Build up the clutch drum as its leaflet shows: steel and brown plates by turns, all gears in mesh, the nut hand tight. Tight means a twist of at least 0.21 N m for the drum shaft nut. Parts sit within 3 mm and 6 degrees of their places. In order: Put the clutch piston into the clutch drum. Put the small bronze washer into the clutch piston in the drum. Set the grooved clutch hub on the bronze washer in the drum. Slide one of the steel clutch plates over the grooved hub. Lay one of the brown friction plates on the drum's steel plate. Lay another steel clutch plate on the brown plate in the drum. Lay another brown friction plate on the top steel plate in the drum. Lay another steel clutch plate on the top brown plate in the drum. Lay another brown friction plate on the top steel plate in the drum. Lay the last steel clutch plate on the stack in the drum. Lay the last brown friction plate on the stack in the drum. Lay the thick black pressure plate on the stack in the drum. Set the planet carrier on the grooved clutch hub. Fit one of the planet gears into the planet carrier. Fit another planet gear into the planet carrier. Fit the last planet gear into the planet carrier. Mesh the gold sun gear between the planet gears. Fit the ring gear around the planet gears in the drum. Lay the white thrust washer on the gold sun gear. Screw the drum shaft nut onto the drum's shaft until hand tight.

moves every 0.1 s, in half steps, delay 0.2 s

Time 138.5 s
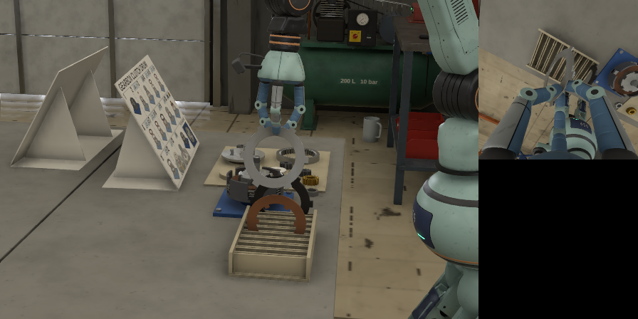C516 R521592630492598482520519596008t500498644i512511648m488511647e595502679

R503520610457516519500
R503526610459516520500
R503532610460516519500
R502536608459516518500
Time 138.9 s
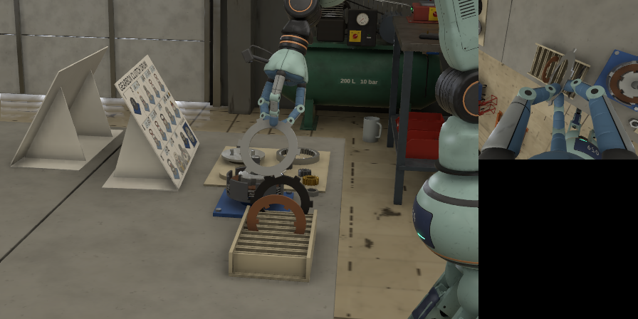C516 R521595654475585453526552581007t500496645i512509647m488509646e609496691

R500540605457516519500
R501548607457518521500
R501552607457518521500
R501556602459516520500
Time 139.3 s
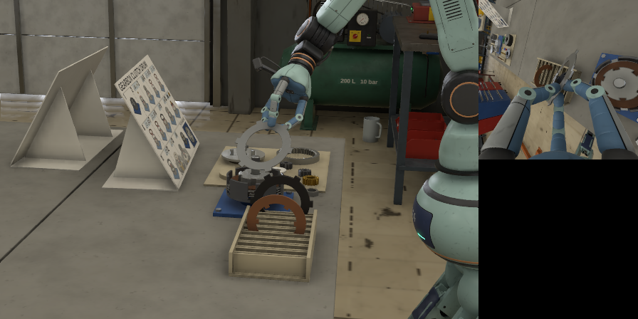C516 R521602676457562434526578556007t500496645i512509647m488508646e603498696

R501558591464514517500
R502560569472510515500
R502554543480506510500
R502544520490504503500
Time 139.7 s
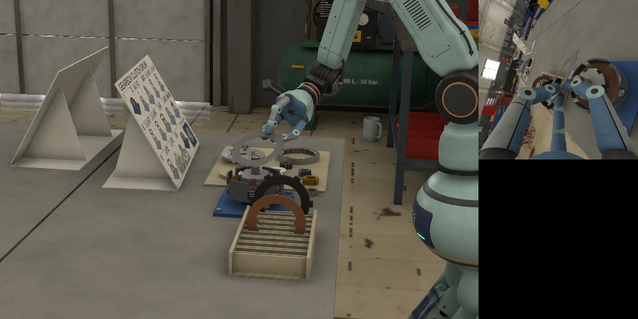C516 R520614698442534426520594528007t500496645i512509647m488508646e582511717

R501534506
R500518500
R500506500500500500500
hold
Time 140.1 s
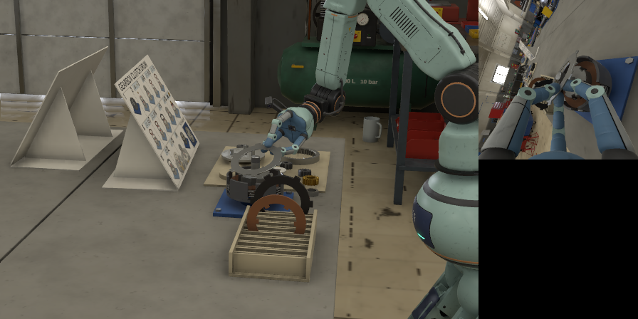C516 R520622702440528425517596522007t500495645i512509647m488508646e574522728

hold
R500506500496502505500
R500514500493502509500
R500522500493502509500
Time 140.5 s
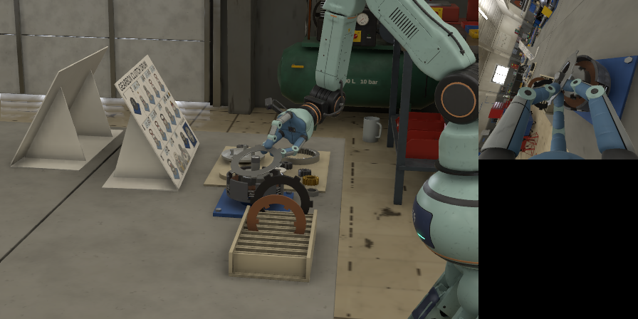C516 R520623702439527425517596521007t500495645i512509647m488508646e573523728

R500526500493502509500
R500526500
R500522500
R502512499
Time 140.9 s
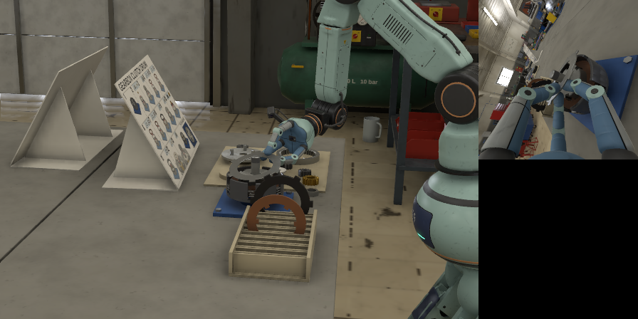C516 R520627702437520425511598516007t500495645i512509647m488508646e569529732

hold
hold
hold
Rt500508496i500499500m500499500
R501498502t500499500i499500500m501500500
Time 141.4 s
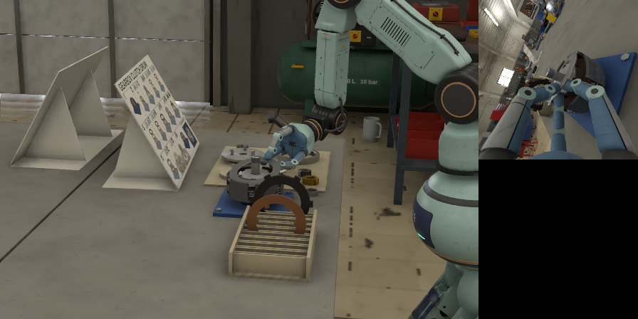C516 R520630702437520425511598516007t500495645i512509647m488508646e567532734

R508496509t500498500i502501500m498501500
R515496517t500497500i503499500m497500500
R516492519502500496500
R514488515509500492500m498500500
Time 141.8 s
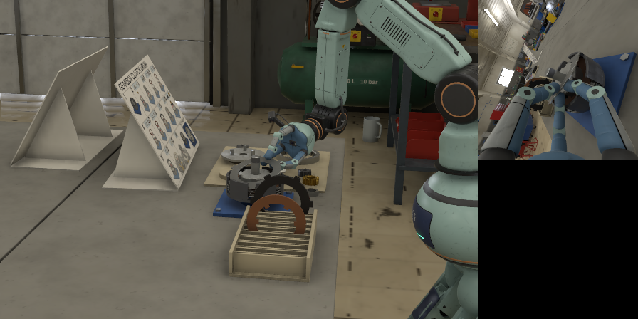C516 R521629703437520425511598516010t500494646i512511647m487510647e568532734

R508478505519500481500
R499464494530498473500t500494501i498498500m502498500
R484440473537492473500
R470426450542486477500t500494501
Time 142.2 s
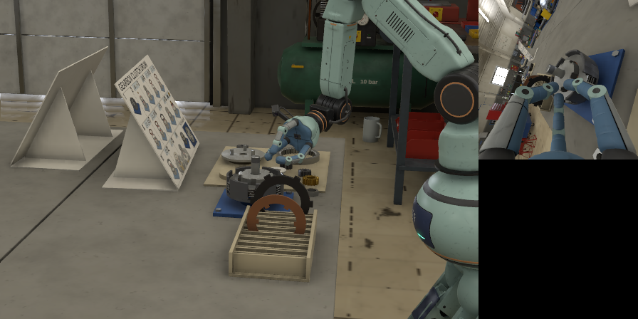C516 R523627706438529427518596523014t500492645i515510647m485510647e573525732

R473440420545482478500
R485464397544480480500m501499500
R494482382543480481500
R498490375544480480500i500499500
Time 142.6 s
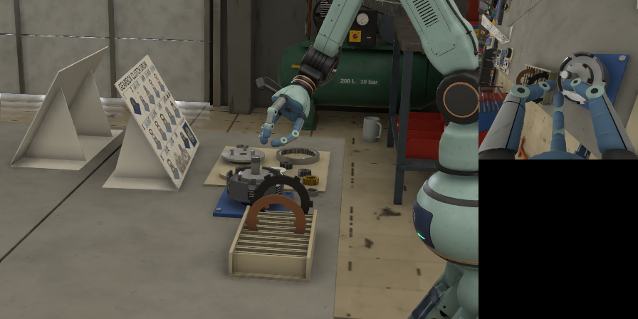C516 R520615695453561436531579553015t500486646i513508647m487508647e589505708

R498494373543480479500
R498492373541480480500
R499494370543480481500
R498496368543480481500
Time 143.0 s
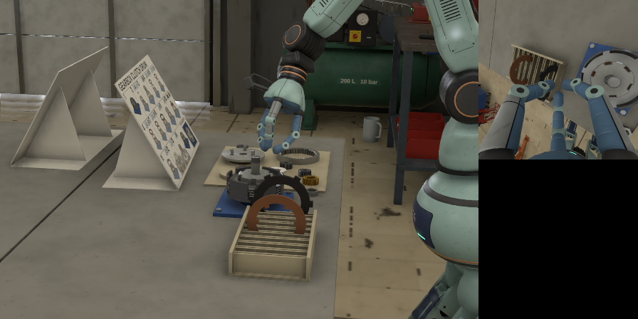C516 R520613669473585455530552580014t500485646i513508647m487508647e598499693

R499498374540482481500
R499502386538484482500
R501510404531486486500
R502520422522490489500
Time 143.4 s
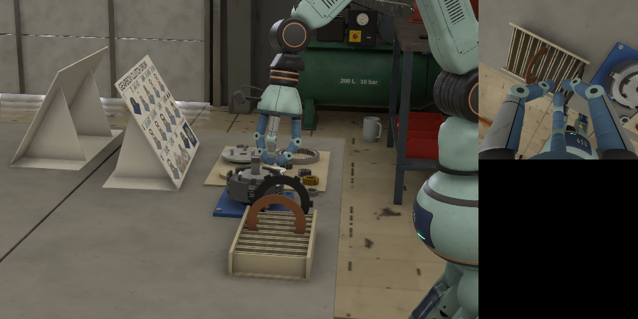C516 R521613642491598481522520595014t500485646i513507647m487508647e592503682

R502524450510494494500
R501524474503498498500
R501514490
R501504497500500500500
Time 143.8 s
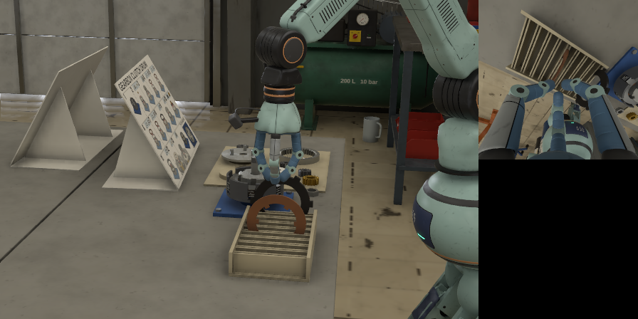C516 R522616625500600499515501599014t500485646i513507647m487508647e583510669

hold
hold
hold
R503518505
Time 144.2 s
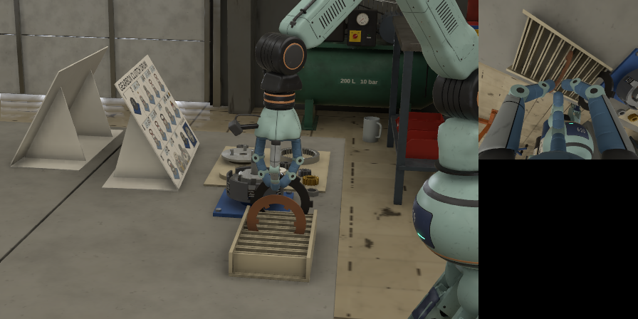C516 R522618624500600500515500599014t500485646i513507647m487508647e582511667

R506536506502500499500
R505540504
R501532502
R501518502
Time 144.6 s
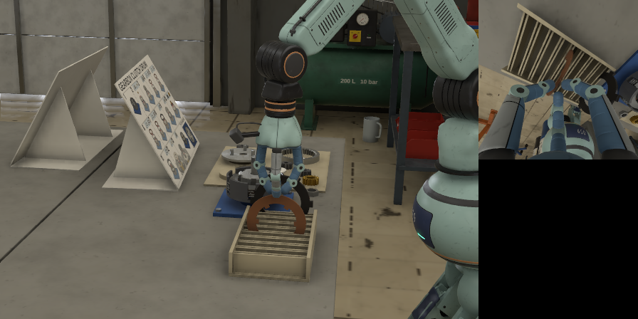C516 R522623625500600500515499599014t500485646i513507647m487508647e581512667

R500506500
hold
hold
Rt500510498i499499500m501499500
hold
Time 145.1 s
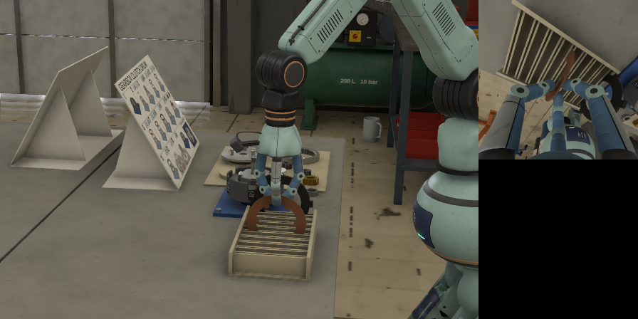C516 R522626625500600501515499599014t500485646i513507647m487508647e579514666

hold
Rt500508498i499499499
Rt500511496i498497498m501497498
Rt500513495i497496498m502496498
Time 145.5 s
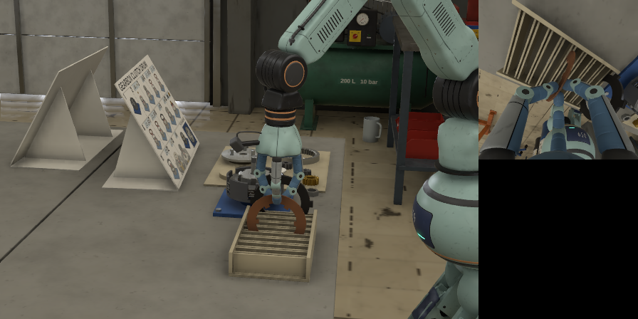C516 R522626625500600501515499599009t500492646i513508647m488508647e579513666

Rt500514493i497494497m502494497
Rt500513492i497491496m503491497
Rt500511492i497488496m503488497
hold
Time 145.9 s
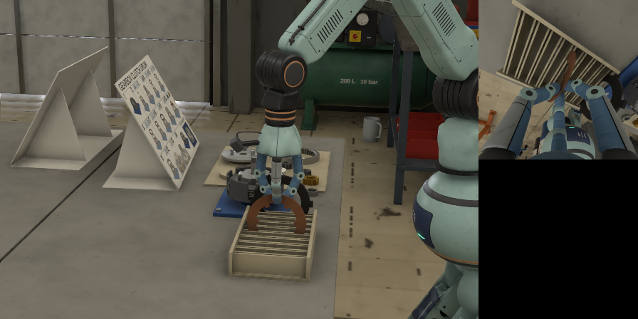C516 R522626625500600501515499599008t500496646i512510647m488510647e579513666

hold
R500480500
R500454500
R500422500
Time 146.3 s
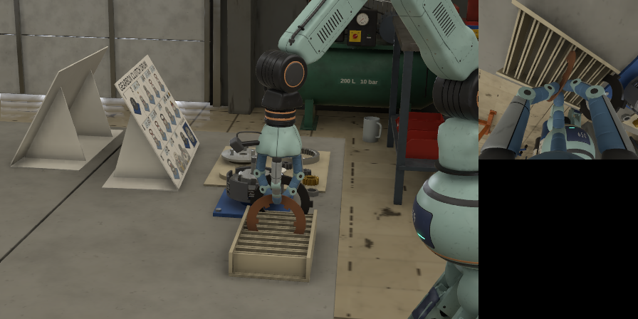C516 R522626625500600501515499599007t500494646i512508647m488508647e579514666

R500396500
R499380503498500501500
R501384513495502503500
R502416546482508509500
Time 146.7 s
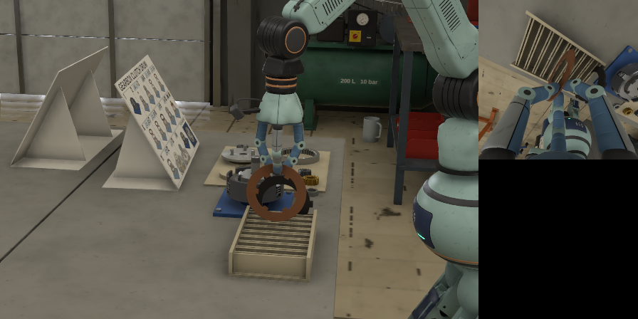C516 R522607625500600500514500599007t500494646i512508647m488508647e585509670

R500456582468512512500
R500486600458514516500
R501504602457516519500
R502516601457516519500
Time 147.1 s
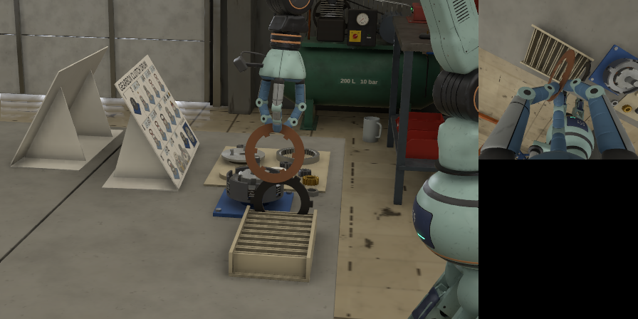C516 R522592636492598482520519596007t500494646i512508647m488508647e597500681

R503522603457516519500
R502526604457516519500
R501530602459516520500
R500536598459516520500
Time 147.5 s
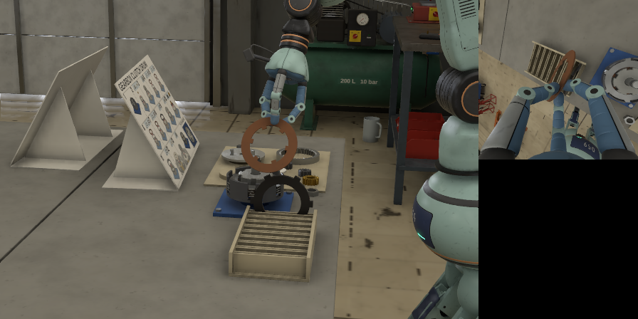C516 R522595658475585453526552581007t500494646i512508647m488508647e610496691

R499542596457516519500
R499548596456516520500
R499554596457516521500
R500556593459516520500
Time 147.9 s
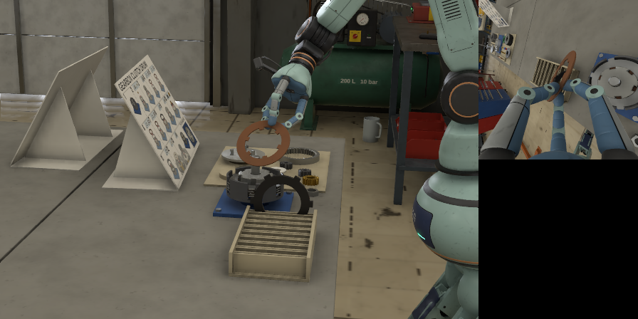C516 R521603679458561433526579556007t500494646i512508647m488508647e603498697

R500560586462514518500
R500560566471512513500
R501556541480508510500
R501546521490504506500
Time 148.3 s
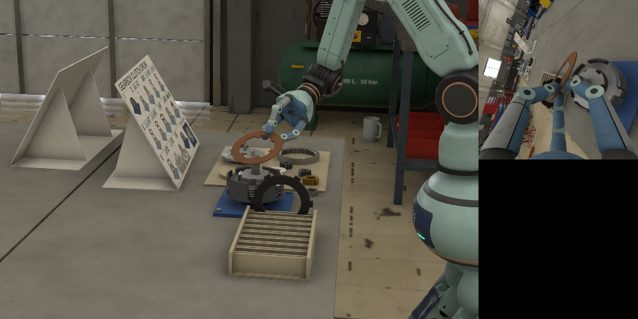C516 R520614698443533425519594528007t500494646i512508646m488508647e582512718

R501534506
R502518499
R499506498500500500500
R500500500
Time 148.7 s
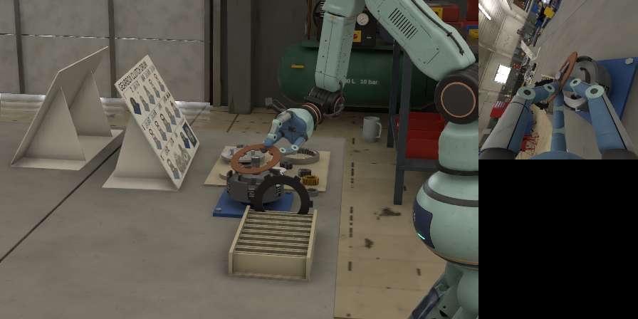C516 R520623702440526424516597520007t500494646i512508646m488508647e573523729

hold
R500500500
R499508498497498502500
R499514498493498504500
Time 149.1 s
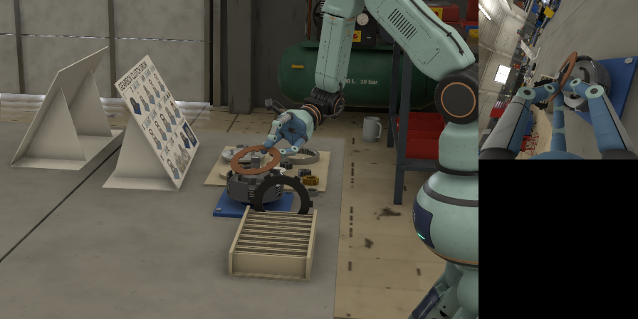C516 R520623702440526424516597520007t500494646i512508646m488508647e572524729

R499522498490498503500
R499526498492498502500
R499524498497498502500
R500518500
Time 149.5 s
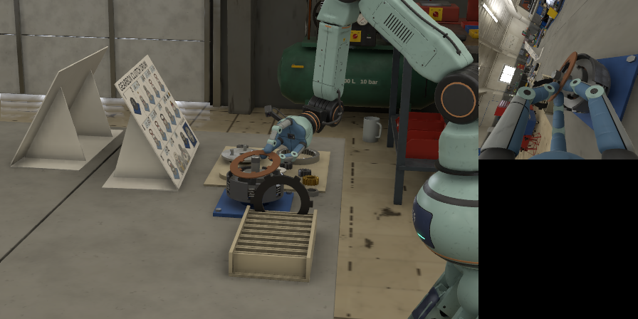C516 R520626702441521422514598516007t500494646i512508646m488508647e569528732

R502512499
hold
R500500500
hold
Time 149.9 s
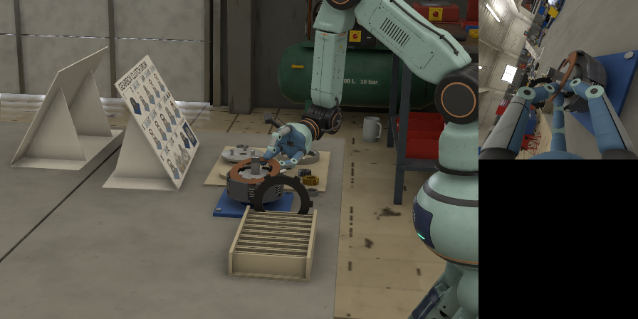C516 R520630702441520422513598515007t500494646i512508646m488508647e567533734

Rt500501499i500499500m500499500
hold
R501498502t500499500i501500500m499500500
R508496509t500498500i503501500m497501500
R515496517i503501500m497501500
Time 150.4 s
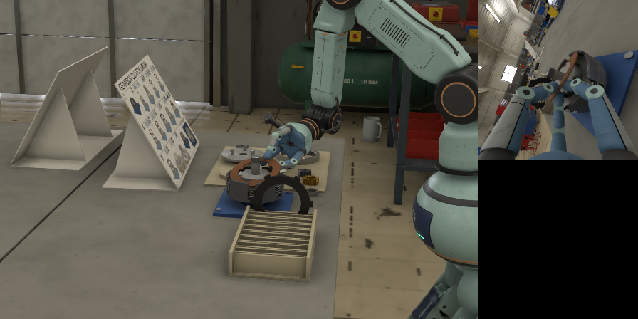C516 R520630702441520422513598515009t500492646i512508647m488508647e567533734

R514492520503500498500t500499499
R510488517510500494500
R506478510521498485500
R500468500531496477500t500496501i499499500m502499500
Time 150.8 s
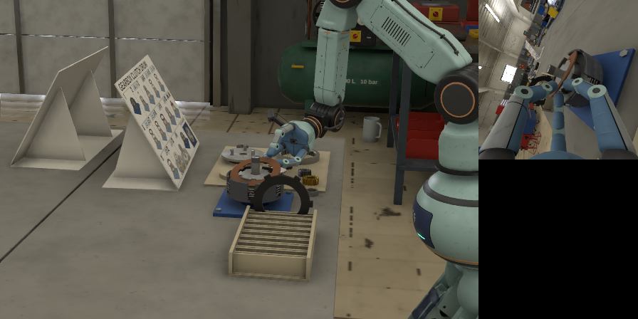C516 R522629705441521422513598516014t500490646i515510647m485510647e569531736

R489452486539492476500i498498500
R478440471543488479500t500496501m502498500
R476442456544484480500m501499499
R483452445544482480500
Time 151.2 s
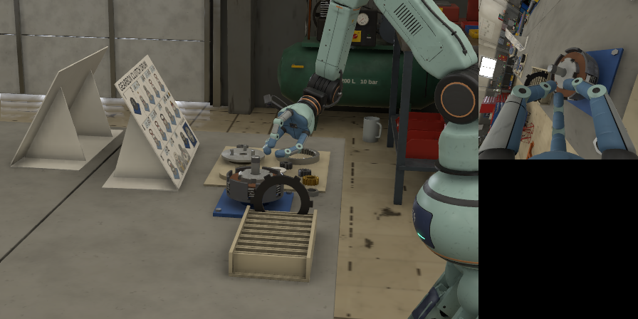C516 R522623705448545427526589537015t500487646i515509647m486509647e579516723

R494468431544480480500
R503484419544480483500
R507492414544482483500
R507492412543482481500
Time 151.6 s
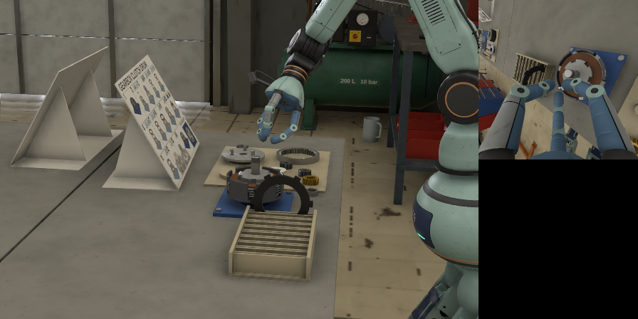C516 R520614693466574442530568567014t500485647i513508647m487508646e592503703

R507492412543482481500
R509494410543482481500
R509496413543482481500
R508500420539484484500
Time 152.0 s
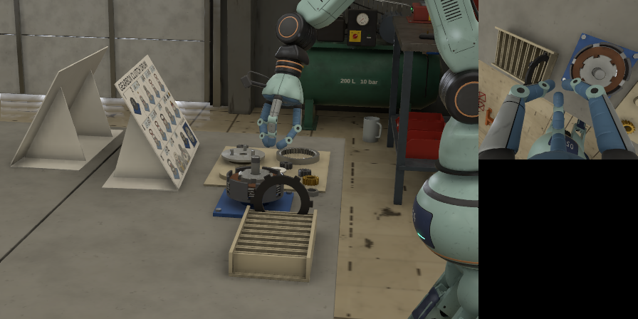C516 R522613675483592465526538589014t500485647i513507647m487508646e599499693

R506508429532488488500
R506518440524492490500
R506524459515494493500
R504524476
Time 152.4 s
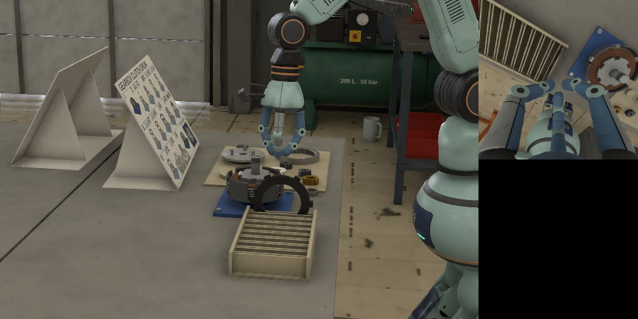C516 R525613658497600493517508598014t500485647i513507647m487508646e594501685

R503514489
R501504497499500498500
hold
R500500500500500500500
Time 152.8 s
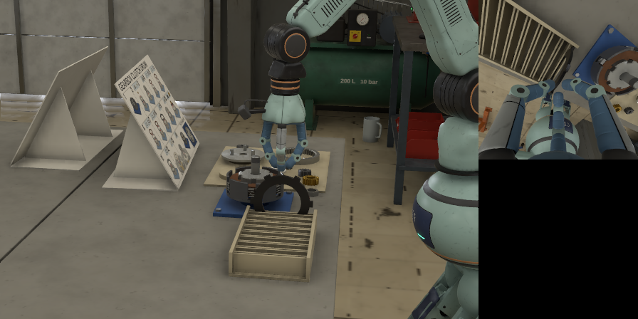C516 R526617652500600500515500599014t500485647i513507647m487508646e590504681

R500500500
hold
hold
R502518503
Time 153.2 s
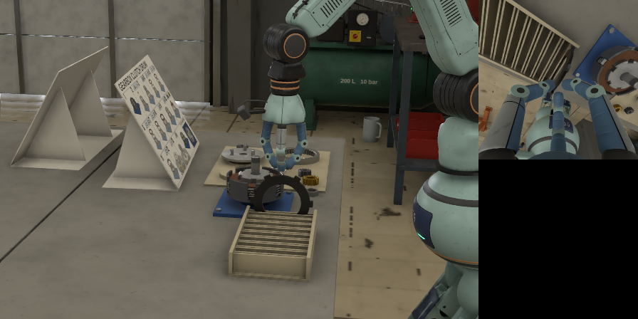C516 R526617652500600500514500599014t500485647i513507647m487508646e590504681

R505536504
R504538502
R501530502
R500518500
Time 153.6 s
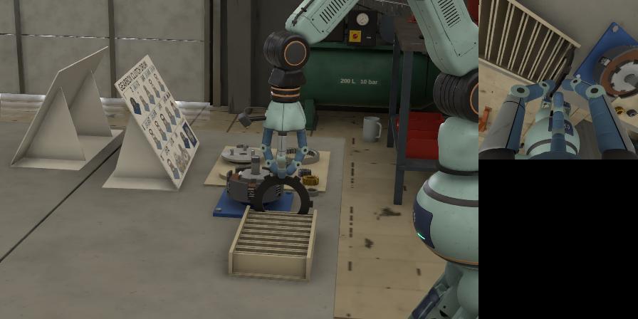C516 R526622653500600500515500599014t500485647i513508647m487508646e588505680

hold
hold
hold
Rt500517493i497498499m501499500
Ri496497499
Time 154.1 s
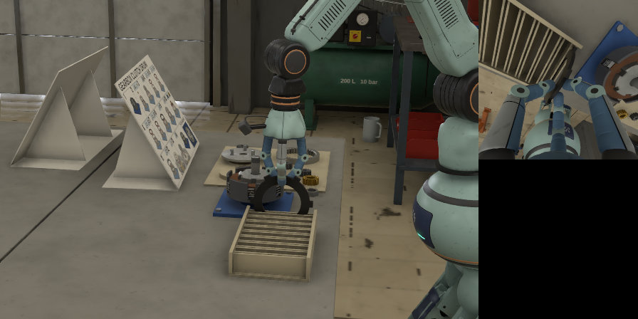C516 R526625653500600500515500599014t500485647i513508647m487508646e586506679

Rt500518492i495496499
Rt500524487i495493498m502495499
Rt500524486i495489497m502491499
Ri495485495m503487498
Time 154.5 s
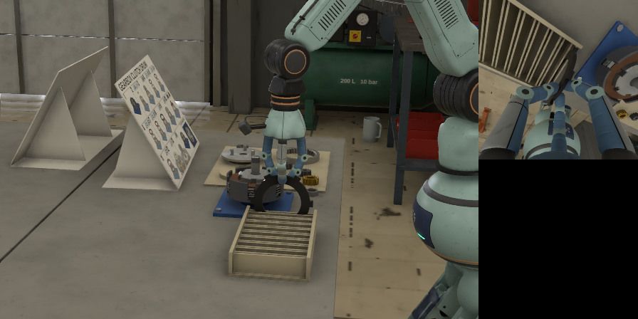C516 R526625653500600500515500599010t500494645i512511648m488511647e586506679

Ri495481493m504482496
Rt500522485i495478491m505478493
R501500502m506478491
hold
